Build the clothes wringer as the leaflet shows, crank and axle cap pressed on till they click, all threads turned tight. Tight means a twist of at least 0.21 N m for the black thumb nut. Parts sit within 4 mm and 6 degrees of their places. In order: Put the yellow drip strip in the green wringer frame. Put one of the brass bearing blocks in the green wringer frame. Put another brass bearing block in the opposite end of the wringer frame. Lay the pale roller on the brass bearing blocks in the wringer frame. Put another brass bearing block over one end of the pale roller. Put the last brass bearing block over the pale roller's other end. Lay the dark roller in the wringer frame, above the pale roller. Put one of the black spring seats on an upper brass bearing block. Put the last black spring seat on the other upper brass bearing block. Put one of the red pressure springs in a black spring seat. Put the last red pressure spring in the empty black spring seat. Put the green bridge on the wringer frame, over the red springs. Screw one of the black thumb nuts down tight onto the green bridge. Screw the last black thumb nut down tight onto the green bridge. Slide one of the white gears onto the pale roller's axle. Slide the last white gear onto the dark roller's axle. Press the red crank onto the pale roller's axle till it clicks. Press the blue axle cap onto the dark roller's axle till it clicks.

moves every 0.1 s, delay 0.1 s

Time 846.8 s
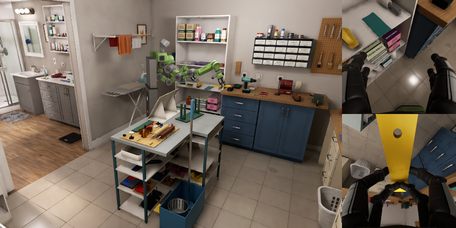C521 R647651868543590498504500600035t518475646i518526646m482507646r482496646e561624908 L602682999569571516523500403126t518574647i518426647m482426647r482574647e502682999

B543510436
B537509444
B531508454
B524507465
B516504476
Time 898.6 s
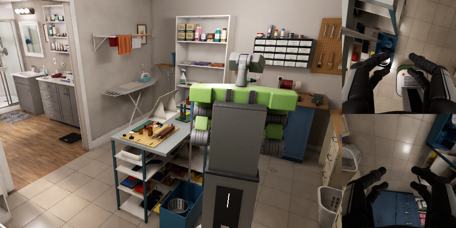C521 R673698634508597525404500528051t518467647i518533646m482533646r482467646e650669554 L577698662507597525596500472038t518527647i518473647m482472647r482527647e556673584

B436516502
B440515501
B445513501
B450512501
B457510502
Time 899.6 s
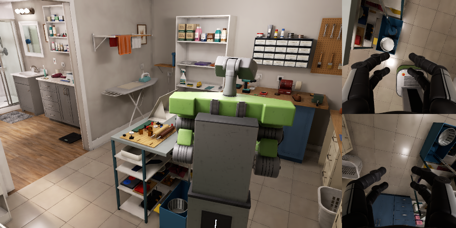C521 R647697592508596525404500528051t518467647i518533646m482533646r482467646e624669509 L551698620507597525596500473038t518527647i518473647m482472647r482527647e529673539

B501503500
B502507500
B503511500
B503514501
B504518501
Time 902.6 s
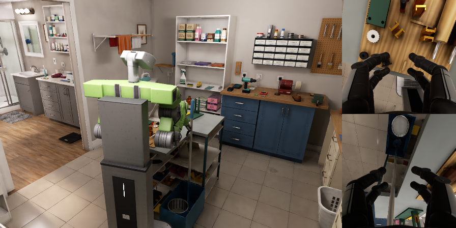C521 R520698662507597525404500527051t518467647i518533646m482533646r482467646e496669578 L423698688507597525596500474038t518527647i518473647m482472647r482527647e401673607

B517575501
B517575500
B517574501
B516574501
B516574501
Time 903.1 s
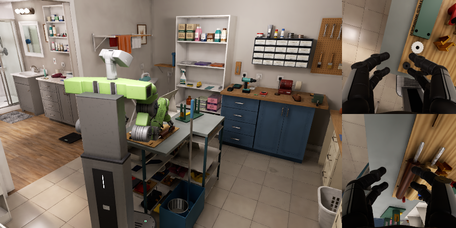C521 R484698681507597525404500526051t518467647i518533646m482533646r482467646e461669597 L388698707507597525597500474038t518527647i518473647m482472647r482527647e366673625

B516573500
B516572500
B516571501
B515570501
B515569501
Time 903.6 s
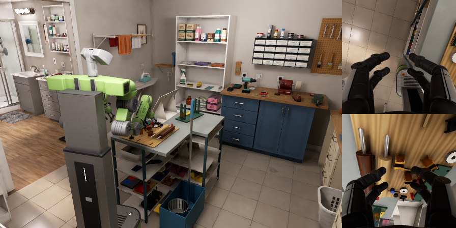C521 R453698697507597525404500526051t518467647i518533646m482533646r482467646e434669612 L357698723507597525597500474038t518527647i518473647m482472647r482527647e339673639

B515567500
B515565500
B514563501
B513561501
B513559501
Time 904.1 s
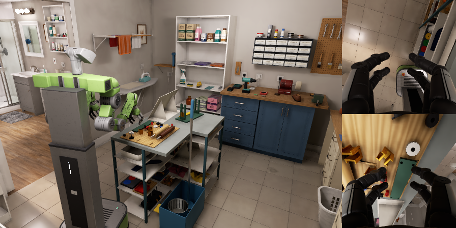C521 R422698713507597525403500526051t518467647i518533646m482533646r482467646e403669628 L326698739507597525597500474038t518527647i518473647m482472647r482527647e308673656

B512556500
B512554500
B511551500
B511548501
B510545501
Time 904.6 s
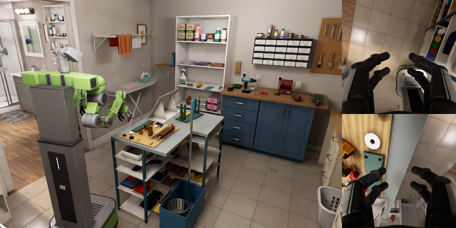C521 R396698727507597525403500526051t518467647i518533646m482533646r482467646e376669642 L300698753507597525597500474038t518527647i518473647m482472647r482527647e281673669

B509542500
B508539500
B508536500
B508533501
B507529500
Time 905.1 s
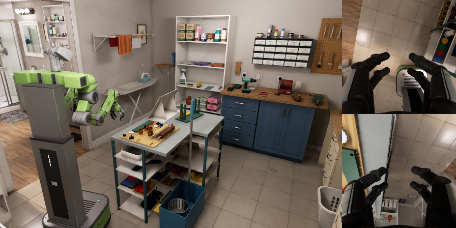C521 R378698736507597525403500526051t518467647i518533646m482533646r482467646e357669652 L281698762507597525597500475038t518527647i518473647m482472647r482527647e262673679

B505525500
B504522500
B504519501
B504515500
B503511500
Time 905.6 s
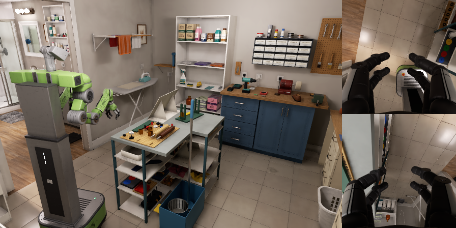C521 R366698742507597525403500526051t518467647i518533646m482533646r482467646e344669659 L269698768507597525597500475038t518527647i518473647m482472647r482527647e249673686

B501507500
hold
hold
hold
hold
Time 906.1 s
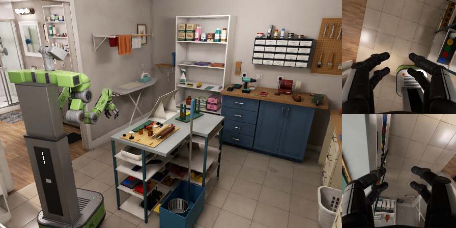C521 R364698743507597525403500526051t518467647i518533646m482533646r482467646e342669659 L268698769507597525597500475038t518527647i518473647m482472647r482527647e247673687

hold
hold
hold
hold
hold
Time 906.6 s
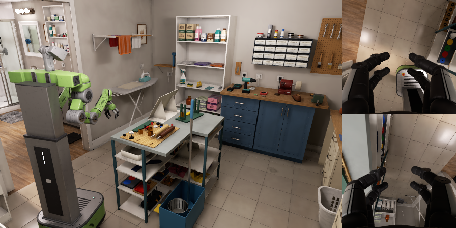C521 R365698743507597525403500526051t518467647i518533646m482533646r482467646e342669660 L268698769506597525597500475038t518527647i518473647m482472647r482527647e247673687

R509500500501498500500t500504500i500496500m500497500r500504500
R521500501503496499500t500505500i500495500m500496500r500505500
R539500502505492499500t500505500m500496500
R554500501507489499500t500504500i500495500m500496500r500504500
R565500499508487499500t500502500i500498500m500498500
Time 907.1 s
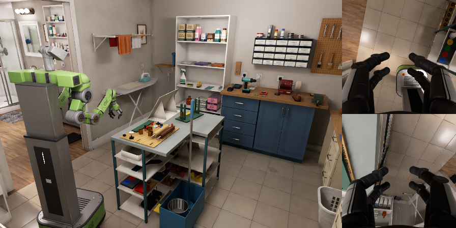C521 R379698745505595532401500515040t518472647i518528646m482529646r482472646e346671662 L268698769507597525597500475038t518527647i518473647m482472647r482527647e247673687

R568500495509486499500t500506498i500491498m500491498r500509498
R568500489510485499500t500501500i500499500m500499500r500501500
R566501481511484499500t500506499i500492499m500492499r500507499
R561501470511483500500t500498501i500503501m500502501r500497501e533506497 Le500499501
R556501460511483500500r500497501
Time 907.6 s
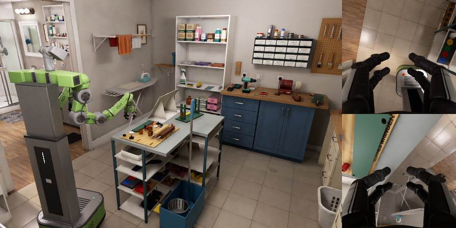C521 R413698738493588547401499487029t518477646i518522646m482522646r482478646e361673664 L268698769507597525597500475038t518527647i518473647m482472647r482527647e247672687

R548502451511483501500i500504501
R539504446511484502500
R530513444509485502500
R524518447508487502500
R516518460505490502500
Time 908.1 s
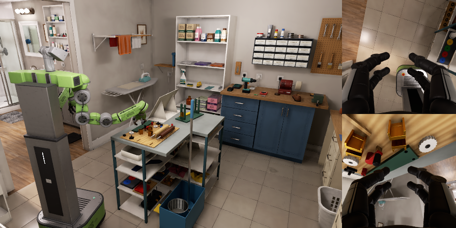C521 R432703712475577558408500460036t518474647i518526647m482526646r482474647e376671656 L268698769506597525597500475038t518527647i518473647m482472647r482527647e247672687

R509513475503494501500
R503506488501497500500
hold
hold
hold
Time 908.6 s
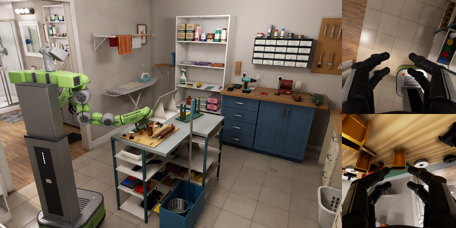C521 R435707705470575559411500454036t518474647i518526647m482526646r482474647e379671654 L268698769506597525597500475038t518527647i518473647m482472647r482527647e247672687

hold
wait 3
R498499500
hold
hold
hold
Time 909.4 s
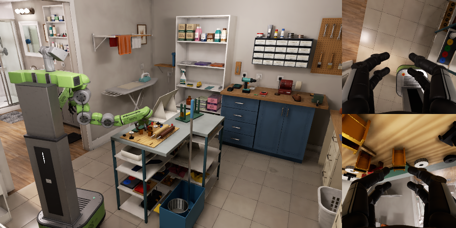C521 R435707706470576558411500455036t518474647i518526647m482526646r482474647e379671654 L268698769506597525597500475038t518527647i518473647m482472647r482527647e247672687

R499503499
R499508499
R498515499
R498519500
R498520500
R499516499
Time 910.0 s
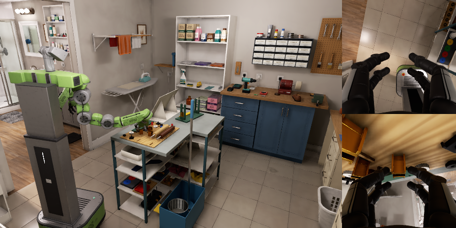C521 R435713706470575558411500455036t518474647i518526647m482526646r482474647e378674654 L268698769506597525597500475038t518527647i518473647m482472647r482527647e247672687

R499510499500500500500
R499505499
hold
Rt500503500i500497500m500498500r500503500
Rt500505500i500495500m500496500r500505500
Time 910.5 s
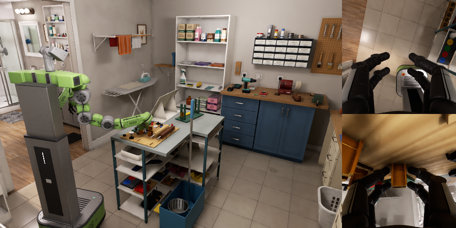C521 R435718706470575558411500455036t518474647i518526647m482526646r482474647e378676654 L268698769506597525597500475038t518527647i518473647m482472647r482527647e247672687

Rt500505500i500495500r500505500
Rt500505500i500495500m500496500r500505500
Rt500502500i500495500m500496500r500505500
Rt500501500i500499500m500500501r500501500
Rt500508497i500488496m500489497r500512496
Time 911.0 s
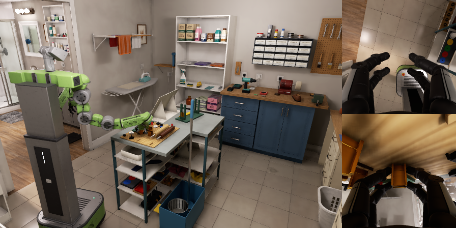C521 R435718706470575558411500455027t518479647i518521647m482522647r482479647e378676654 L268698769506597525597500475038t518527647i518473647m482472647r482527647e247672687

Rt500516493i500477490m500478491r500522490
Rt500522490i500470485m500471486r500530485
R499497500t500520491i500471486m500472487r500529486
R499494499r500528487
R499486499
R499478499
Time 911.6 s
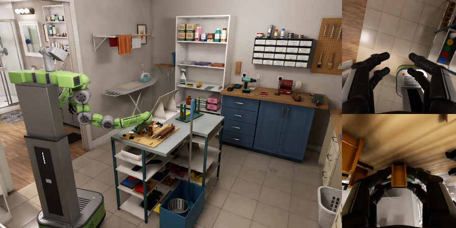C521 R435716705470576558411500455023t518481646i518520646m482520646r482481646e378676654 L268698769506597525597500475038t518527647i518473647m482472647r482527647e247672687

R501468501
R505459503
R511449507
R516443509
R518441511
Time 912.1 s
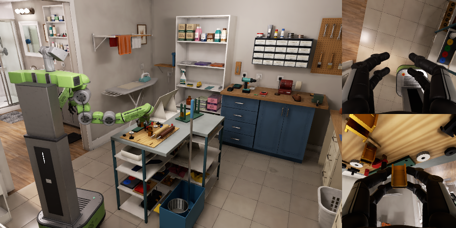C521 R438697708470576558411500455023t518481646i518520646m482520646r482481646e381667655 L268698769506597525597500475038t518527647i518473647m482472647r482527647e247672687

R518444510
R513456508e518465506
R508470505e510474504 Le500499499
R502486502
R499495499
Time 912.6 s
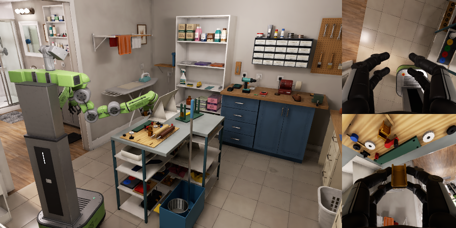C521 R445676712470576558411500455023t518481646i518520646m482520646r482481646e391648658 L268698769506597525597500475038t518527647i518473647m482472647r482527647e247672686

hold
R499498499
hold
R499495499 L499496499
R499489499e501491500 L499490499e500492502
R499482499e501483500 L499483499e500485501
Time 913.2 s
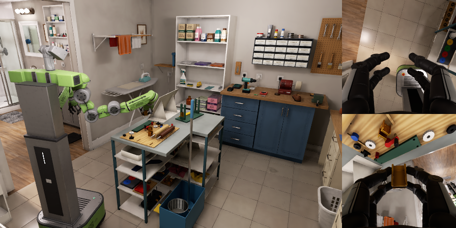C521 R445674712470575558411500455023t518481646i518520646m482520646r482481646e391646658 L268696769506597525597500475038t518527647i518473647m482472647r482527647e247671687

R498475499e501477500 L498477499e500479501
R498471499e501474500 L498473499e500475502
R498470499e501473500 L498472500e501474502
R498474499e501475500 L499475500e500475501
R499476499e501476500 L499476499e500476501
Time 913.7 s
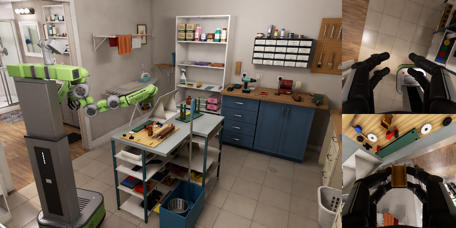C521 R445662712470575558411500455023t518481646i518520646m482520646r482481646e391636658 L268684769506597525597500475038t518527647i518473647m482472647r482527647e247661687

R499476499e501477500 L499477499e500477500
R499475499e501477500 L499476499e500477501
R498476499e501478500 L498478499e500478500
R498476499e501478500 L498477499e500478500
R498477499e501478500 L498478499e500478500
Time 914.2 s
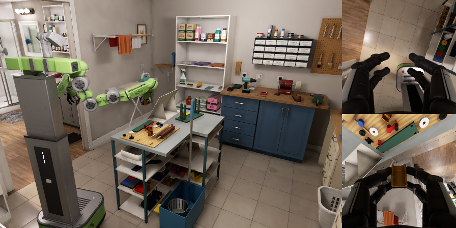C521 R445649712470575558411500455023t518481646i518520646m482520646r482481646e391621658 L268671769506597525597500475038t518527647i518473647m482472647r482527647e247647687

R498476499e501477500 L499477499e500477501
R498477499e501478500 L499478499e500478501
R499480499e501480500 L499481499e500480500
R499486499e501485500 L498488499e499484499
L498495499e500491499
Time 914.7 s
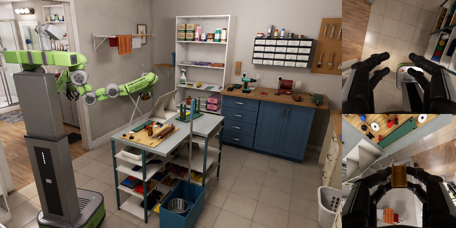C521 R445640712470575558411500455023t518481646i518520646m482520646r482481646e391612658 L268662769506597525597500475038t518527647i518473647m482472647r482527647e247638687

Le500498500
L499499500
hold
hold
hold
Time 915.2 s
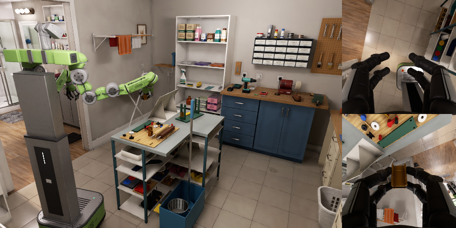C521 R445639712470575558411500455023t518481646i518520646m482520646r482481646e391611658 L268661769506597525597500475038t518527647i518473647m482472647r482527647e247636687

B505503497
B515509492
B526515486
B536521481
B544525477
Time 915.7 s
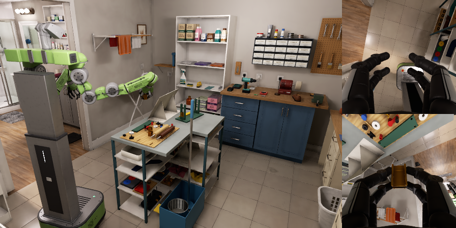C521 R445639715472575560409500458023t518481646i518520646m482520646r482481646e389611665 L270660778507596525596500471038t518527647i518473647m482472647r482527647e246636698

B550529473
B554530471
B555531470
B554530471
B550529473
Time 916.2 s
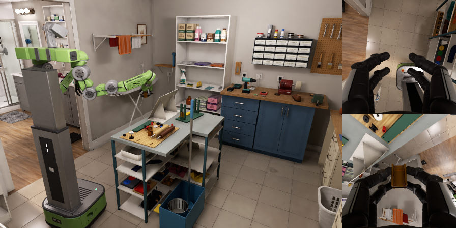C521 R445639731478576562406500467023t518481646i518520646m482520646r482481646e384611685 L277661812510597524592500462038t518527647i518473647m482472647r482527647e245636733

B545526476
B537521480
B528516485
B517510491
hold
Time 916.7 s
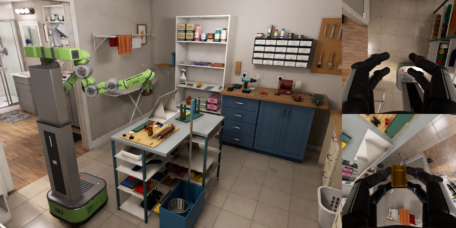C521 R446639741483576563404500474023t518481646i518520646m482520646r482481646e382611698 L283662832511597523590500456038t518527647i518473647m482472647r482527647e246635754

B502501499
B503500499
B507500499
Rt500519493m500472487 B510500499
B513501499
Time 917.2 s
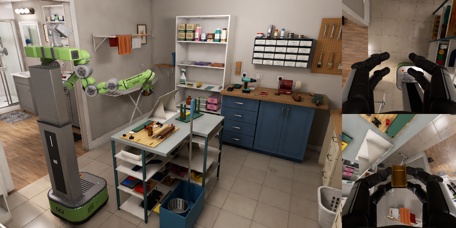C521 R446638739483575564403500474023t518481646i518520646m482520646r482481646e382611699 L284660831511596524590500455038t518527647i518473647m482472647r482527647e247636756

B515501498
B518501498
B520501497
B522502497
B524501496
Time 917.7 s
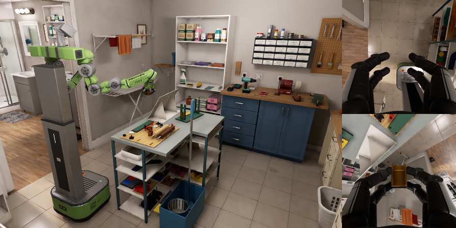C521 R451639749483575563403500475023t518481646i518520646m482520646r482481646e387611708 L290661842512597523589500455038t518527647i518473647m482472647r482527647e252636766

B527501496
B530501496
R499499501 B533502496
B535502496
B537502495
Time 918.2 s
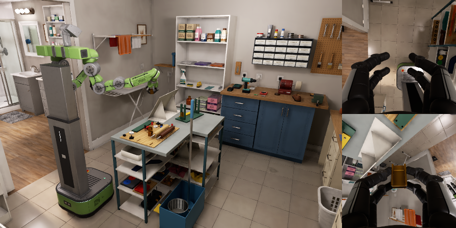C521 R457639759484575564403500476023t518481646i518520646m482520646r482481646e392611717 L297661855512597523589500454038t518527647i518473647m482472647r482527647e257636778

B539502495
B542502494
B543502494
B545502494
B547503494
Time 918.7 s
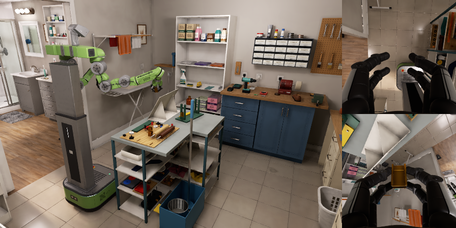C521 R467639775485575564402500478023t518481646i518520646m482520646r482481646e400611734 L309661873512597523588500452038t518527647i518473647m482472647r482527647e267636797

B550503494
B551503493
L498500500 B552502493
B554502493
B556502493
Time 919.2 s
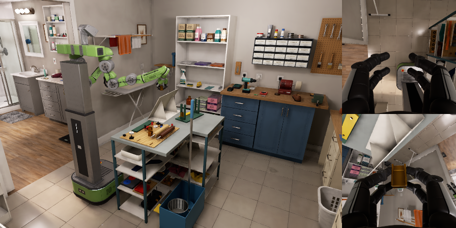C521 R481639796487575564402500480023t518481646i518520646m482520646r482481646e414611759 L325661899513597522586500449038t518527647i518473647m482472647r482527647e283636825

B557503492
B558503492
B559503492
B560503492
B561503492
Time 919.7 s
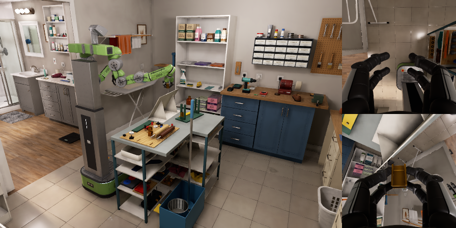C521 R494639816489575565401500483023t518481646i518520646m482520646r482481646e425611778 L342661922513597522585500447038t518527647i518473647m482472647r482527647e295636847

B562503492
B563503492
B564503492
B564503492
B565503491
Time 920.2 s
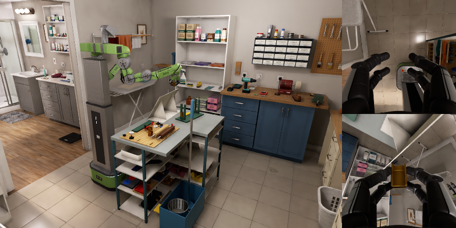C521 R511639839491575565401500486023t518481646i518520646m482520646r482481646e441611803 L361661950514597522583500445038t518527647i518473647m482472647r482527647e313636876

B565503491
B565503491
B565503492
B565503492
B565503492
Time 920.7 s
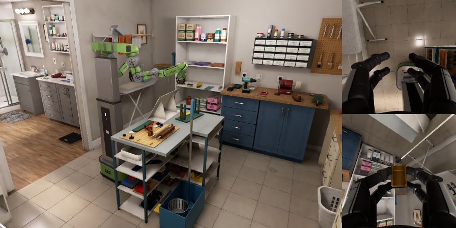C521 R531639865493575565401500489023t518481646i518520646m482520646r482481646e461611833 L385661981515597521581500442038t518527647i518473647m482472647r482527647e336636911

Rt500519492m500472486r500527488 B564503491
B564503491
B563503491
B563503492
B562503492
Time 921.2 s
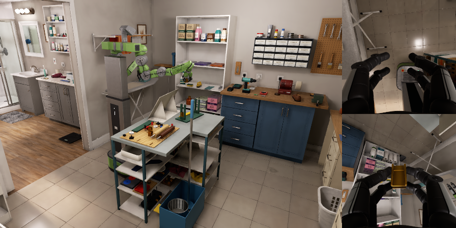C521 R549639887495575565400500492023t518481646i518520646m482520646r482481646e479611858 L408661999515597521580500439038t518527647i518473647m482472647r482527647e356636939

B561503492
B561503492
B560503492
B558503492
B556503493
